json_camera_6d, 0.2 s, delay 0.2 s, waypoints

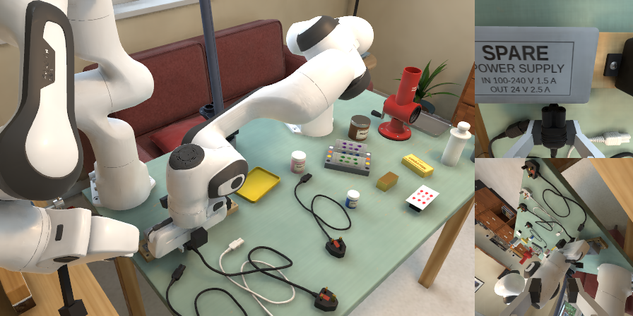R -202 158 643, 57 32 76, -82 27 51, 29. L -117 206 942, -7 75 66, 76 -39 52, 24. Camera 735, 1 -80 -60
{"right": {"position": [-0.202, 0.158, 0.643], "rotation": [0.041, 0.909, -0.416, -0.820, 0.269, 0.506], "gripper": 0.029}, "left": {"position": [-0.117, 0.206, 0.942], "rotation": [-0.643, -0.539, 0.544, 0.763, -0.389, 0.516], "gripper": 0.024}}

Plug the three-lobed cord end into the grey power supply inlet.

{"right": {"position": [-0.202, 0.158, 0.643], "rotation": [0.039, 0.909, -0.415, -0.820, 0.266, 0.507], "gripper": 0.029}, "left": {"position": [-0.119, 0.206, 0.945], "rotation": [-0.641, -0.542, 0.543, 0.764, -0.386, 0.517], "gripper": 0.000}}
